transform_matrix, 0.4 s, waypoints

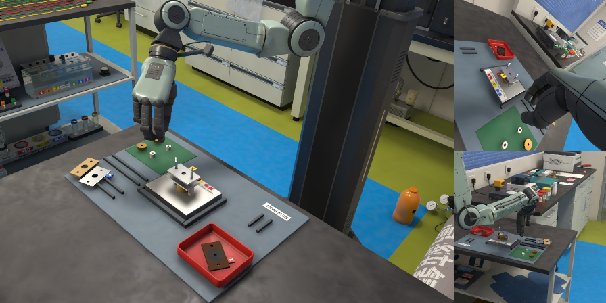R 551 -115 113, 0 1 -100, 86 51 0, 27, tips 19 32 149, 31 79 150, 8 79 150, -13 48 79. Base. Camera 1066 584 641, -61 -57 -56, -71 70 8
matrix: -0.505 0.863 0.000 0.551 0.863 0.505 0.009 -0.115 0.008 0.005 -1.000 0.113; gripper: 0.027; thumb: 0.019 0.032 0.149; index: 0.031 0.079 0.150; middle: 0.008 0.079 0.150; ring: -0.013 0.048 0.079
base: 0.000 0.000 0.000

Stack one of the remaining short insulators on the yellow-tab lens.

matrix: -0.155 0.988 -0.001 0.540 0.988 0.155 0.001 -0.158 0.001 -0.001 -1.000 0.062; gripper: 0.019; thumb: 0.020 0.039 0.147; index: 0.030 0.076 0.149; middle: 0.008 0.074 0.149; ring: -0.013 0.048 0.078
